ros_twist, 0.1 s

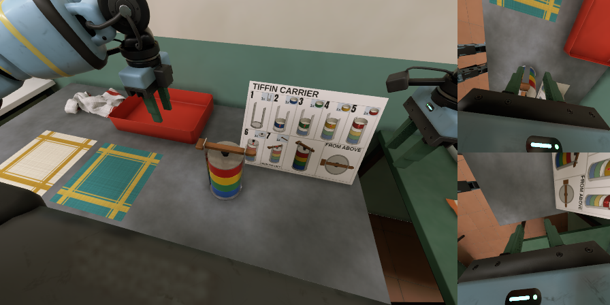R 468 -261 289, 0 0 -100, 100 0 0, 42. L 473 269 292, 0 0 -100, 100 0 0, 41. Base. Head 14 50. Camera 160 19 565, 62 16 -77, 24 -97 0

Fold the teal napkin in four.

right_twist: {linear: {x: 0.000, y: 0.000, z: 0.000}, angular: {x: 0.00, y: 0.00, z: 0.00}}
right_gripper: {position: 0.042}
left_twist: {linear: {x: 0.000, y: 0.000, z: 0.000}, angular: {x: 0.00, y: 0.00, z: 0.00}}
left_gripper: {position: 0.041}
cmd_vel: {linear: {x: -0.001, y: 0.021}, angular: {z: 0.00}}
head: {pan: 0.00, tilt: 0.00}
